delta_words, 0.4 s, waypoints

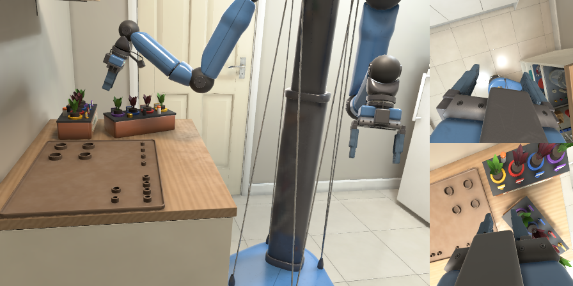R -396 282 1413, -38 93 -2, -8 -1 100, 42. L 421 318 873, -9 93 -36, -97 1 25, 94. Base. Camera 495, 2 33 94, 100 -5 0

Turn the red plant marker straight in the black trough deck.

R right 50 up 20 near 38 cw 3 tipleft 2 L right 0 B500500500
